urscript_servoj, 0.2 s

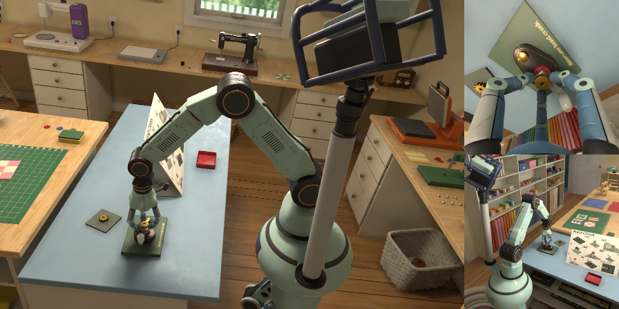R joints -16 34 102 -2 40 -104, 477 142 82, -1 0 -100, -52 86 1, 30, tips 0 -22 146, 21 12 147, -19 12 146. Torso joints 309. Base. Camera 76 924 958, 15 -82 -55, -96 -25 12
servoj([-0.2839, 0.5877, 1.7754, -0.0342, 0.7030, -1.8064])
rq_move(202)
set_thumb([0.000, -0.022, 0.146])
set_index([0.021, 0.012, 0.147])
set_middle([-0.019, 0.012, 0.146])
set_torso([0.309])
set_base([0.000, 0.000, 0.0000])

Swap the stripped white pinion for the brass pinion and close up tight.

servoj([-0.2811, 0.5851, 1.7801, -0.0253, 0.6964, -1.3076])
set_thumb([0.000, -0.023, 0.146])
set_index([0.020, 0.012, 0.147])
set_middle([-0.020, 0.012, 0.146])
set_base([0.000, 0.000, -0.0002])
